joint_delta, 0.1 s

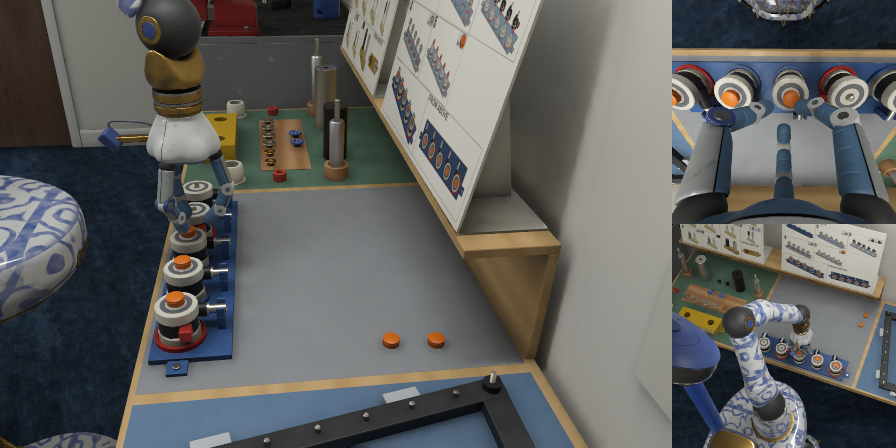R joints -59 26 -65 131 -145 -43 88, 390 8 93, 0 -1 -100, 49 87 0, 28, tips 0 -22 146, 19 11 146, -19 11 146. Torso joints 503. Base. Camera 490 -719 479, 12 86 -49, 99 -13 1

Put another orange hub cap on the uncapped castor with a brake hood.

R597539534428512459455501t500500500i500500500m500500500
